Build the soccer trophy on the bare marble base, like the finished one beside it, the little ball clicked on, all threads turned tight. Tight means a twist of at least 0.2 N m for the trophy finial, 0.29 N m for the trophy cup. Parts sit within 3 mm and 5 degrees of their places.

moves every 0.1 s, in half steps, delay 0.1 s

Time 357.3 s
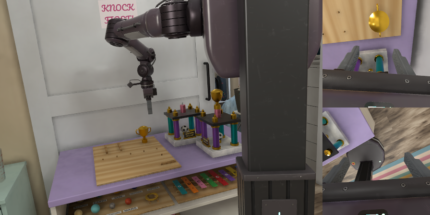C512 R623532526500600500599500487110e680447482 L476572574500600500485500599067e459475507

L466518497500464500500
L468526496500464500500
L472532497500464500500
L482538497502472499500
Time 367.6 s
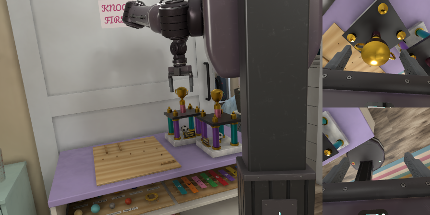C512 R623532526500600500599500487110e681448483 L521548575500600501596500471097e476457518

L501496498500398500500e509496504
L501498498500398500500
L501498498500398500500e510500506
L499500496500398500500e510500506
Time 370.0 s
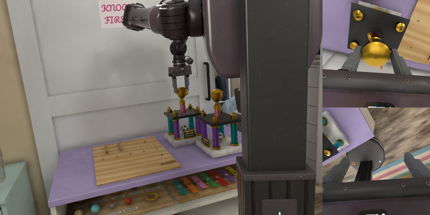C512 R623532526500600500599500487110e681448482 L521548575500600500411500455057e476460519

hold
hold
hold
L499500498498544501500e514488505
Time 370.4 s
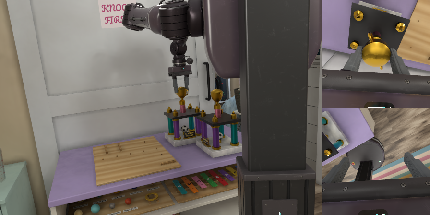C512 R623532526500600500599500487110e681448482 L521548575500600501411500455053e476460519

L499500498498588501500
L499500498500600500500
L499498498500600500500
L499498498501602502500e515480502
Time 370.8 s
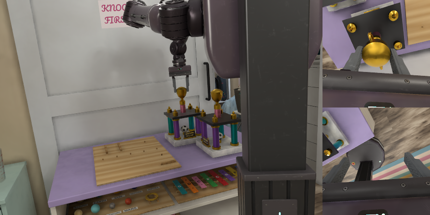C512 R623532526500600500599500487110e681448482 L521548575500600500403500525053e477456519

L499498498501602502500
L499498498500602500500
L499498498500602500500e515480502
L501498498500602500500e511490503
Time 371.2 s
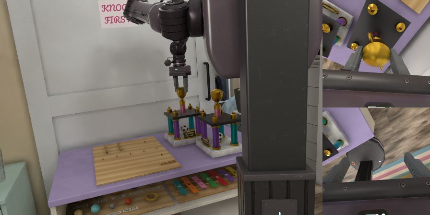C512 R623532526500600500599500487110e681447482 L521548575500600500450500586053e479452518

L501498498500602500500
L501498498500602500500e505504503
L501498496500602500500
L501498496500602500500e505502503
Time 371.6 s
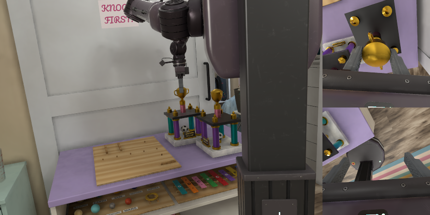C512 R623532526500600500599500487110e681448482 L521548575500600500525500597053e480451518

L501498496500602500500
L501498496500602500500e505504505
L501498496500602500500
L501498496500602500500e503506503
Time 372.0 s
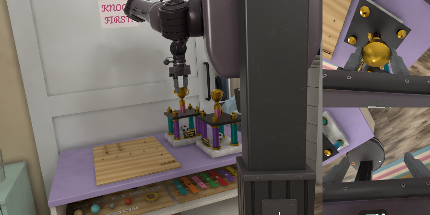C512 R623532526500600500599500487110e681448482 L521548575500600500587500550053e480451518

L501498496500602500500
L501498496500602500500e505506505
L501498496500602500500
L499498496500600500500e505506505
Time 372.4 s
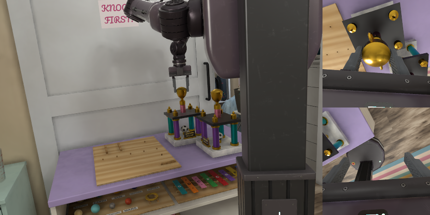C512 R623532526500600500599500487110e681448482 L521548575500600500596500474053e480451518

L499498496500600500500
L499498496500602500500e505504505
L499498496500604500500
L499498496500602500500e505506505
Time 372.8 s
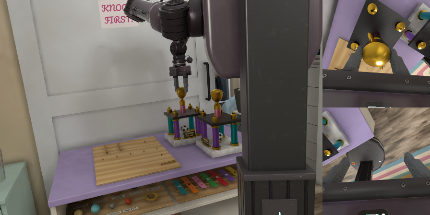C512 R623532526500600500599500487110e681448482 L521548575500600500550500413053e480451518

L499498496500602500500
L499498496500602500500e505506505
L499498496501602502540
L499498496500602500540
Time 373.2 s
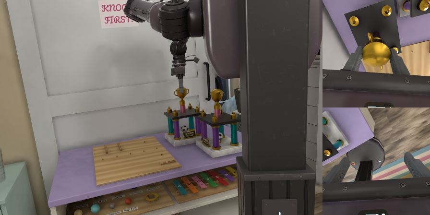C512 R623532526500600500599500487110e681448482 L521548575500600500474500404053e480451518

L499498496500594500540
L499498496500558500540
L499496498500520500534
hold
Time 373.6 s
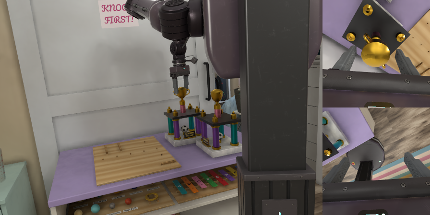C512 R623532525500600500599500487110e681448482 L521548575500600500434500425092e481448518

hold
L501500498
hold
hold
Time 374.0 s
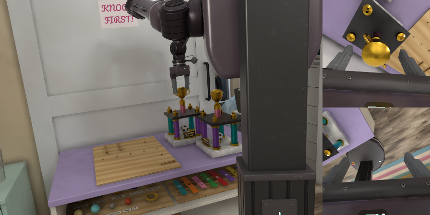C512 R623532526500600500599500487110e681448482 L521548575500600500434500425093e481448518

hold
hold
hold
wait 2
L499498498500456500500
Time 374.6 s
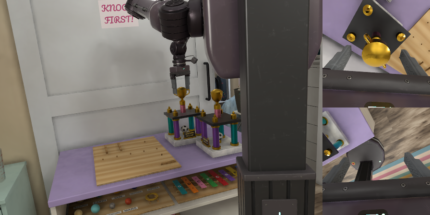C512 R623532526500600500599500487110e681448482 L521548575500600500434500425098e481448518

L499498498500414500500
L499498498500402500500
L499500496500400500500
L499500496500400500500
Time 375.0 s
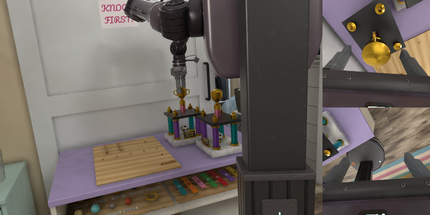C512 R623532526500600500599500487110e681448482 L521548575500600500489500401098e479453518

L499498498500400500500
L499498498501400502500
L501498496500400500500
L501498498502400499500e501510504
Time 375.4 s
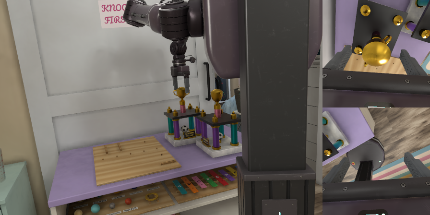C512 R623532526500600500599500487110e681448482 L521548575499600500562500421098e477458519

L499500496502400499500e507498504
L499498498500400500500
L499498498500400500500e510500506
L499498498500400500500
